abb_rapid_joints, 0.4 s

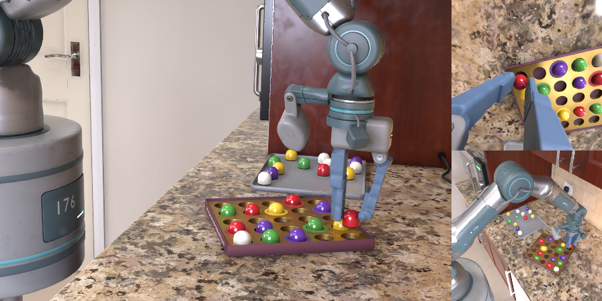R joints 4 48 86 0 46 -90, 655 -38 51, -1 0 -100, -100 6 1, 24. Torso joints 285. Camera 727 -976 361, -26 94 -23, 96 27 2
MoveAbsJ [3.5,48.3,86.1,0.1,46.0,-90.0], vmax, fine, tool0;
g_MoveTo 23.7;
Set_torso [284.6];

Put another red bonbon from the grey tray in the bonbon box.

MoveAbsJ [3.3,49.4,85.8,0.1,45.1,-89.8], vmax, fine, tool0;
g_MoveTo 23.2;
